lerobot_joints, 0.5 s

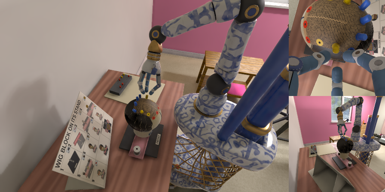R joints -53 -4 -29 122 28 60 5, 328 233 309, -10 43 -90, 99 10 -6, 23, tips 0 -19 147, 17 10 147, -16 10 146. Torso joints 518. Base. Camera 51 697 823, 37 -59 -71, -84 -55 2
{"j1.pos": -53.2, "j2.pos": -3.8, "j3.pos": -29.0, "j4.pos": 121.7, "j5.pos": 28.2, "j6.pos": 59.6, "j7.pos": 5.1, "grip.pos": 16, "thumb_x.pos": 0.0, "thumb_y.pos": -19.5, "thumb_z.pos": 146.8, "index_x.pos": 16.7, "index_y.pos": 9.6, "index_z.pos": 146.8, "middle_x.pos": -16.4, "middle_y.pos": 10.1, "middle_z.pos": 146.4, "t1.pos": 517.5, "forward.pos": 0.0, "left.pos": 0.0, "turn_left.pos": 0.0}

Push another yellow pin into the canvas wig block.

{"j1.pos": -48.1, "j2.pos": 9.9, "j3.pos": -39.7, "j4.pos": 113.7, "j5.pos": 30.6, "j6.pos": 63.6, "j7.pos": -12.2, "grip.pos": 16, "thumb_x.pos": 0.0, "thumb_y.pos": -19.4, "thumb_z.pos": 146.8, "index_x.pos": 16.6, "index_y.pos": 9.5, "index_z.pos": 146.9, "middle_x.pos": -16.2, "middle_y.pos": 10.2, "middle_z.pos": 146.4, "t1.pos": 516.6, "forward.pos": 0.0, "left.pos": 0.0, "turn_left.pos": 0.0}
